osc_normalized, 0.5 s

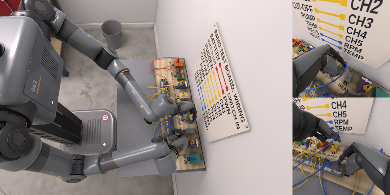R 603 -161 57, -11 63 -77, 99 3 -12, 0, tips 12 36 123, 24 55 125, 6 44 68, -13 40 61. L 685 -116 101, 39 -49 -78, -67 -74 13, 0, tips 17 -37 123, 25 -59 125, 6 -45 63, -14 -43 56. Base. Camera 418 -299 850, 7 38 -92, 100 -7 5

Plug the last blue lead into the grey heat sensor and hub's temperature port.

[0.018, 0.015, -0.012, 0.000, 0.000, 0.000, 0.99, 0.000, 0.000, 0.000, 0.000, 0.000, 0.000, 0.000, 0.007, -0.024, 0.000, 0.006, -0.015, 0.000, 0.000, 0.000, 0.000, 0.000, 0.000, 1.00, 0.000, 0.000, 0.000, 0.000, 0.000, 0.000, 0.000, 0.000, 0.000, 0.000, 0.000, 0.000, 0.000, 0.000, 0.000]
